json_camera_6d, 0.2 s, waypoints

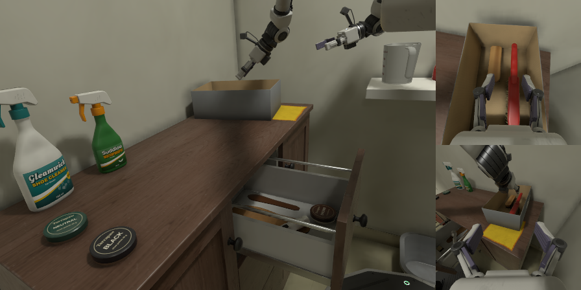R 406 -388 1067, -92 35 15, 2 -35 94, 96. L 101 -297 1131, -57 61 55, 38 -40 83, 54. Camera 1153, -10 -92 -38
{"right": {"position": [0.406, -0.388, 1.067], "rotation": [-0.381, -0.867, -0.320, 0.017, -0.353, 0.936], "gripper": 0.096}, "left": {"position": [0.101, -0.297, 1.131], "rotation": [-0.730, -0.683, 0.001, 0.377, -0.402, 0.834], "gripper": 0.054}}

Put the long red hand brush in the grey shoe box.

{"right": {"position": [0.406, -0.388, 1.068], "rotation": [-0.382, -0.867, -0.321, 0.019, -0.354, 0.935], "gripper": 0.096}, "left": {"position": [0.095, -0.321, 1.111], "rotation": [-0.728, -0.685, -0.001, 0.371, -0.395, 0.841], "gripper": 0.054}}
